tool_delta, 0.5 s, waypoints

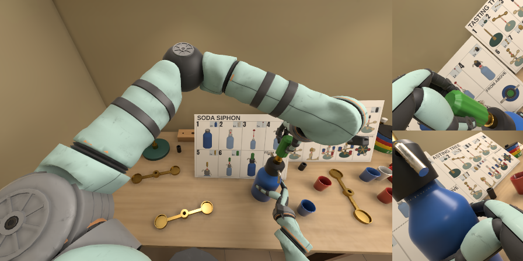R 256 557 314, -47 23 85, 88 2 48, 76, tips 15 -4 104, 19 85 104, 5 85 105. L 256 341 313, 2 100 4, -8 4 -100, 25, tips 13 -17 104, 17 -57 106, 3 -54 105. Base. Head 34 38. Camera 646, -2 66 75, 100 4 0

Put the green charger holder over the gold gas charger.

R497500501500499498485t497548492i498472501m499475498 L499501537500500500485t502481495i499514496m500505498 B500500500
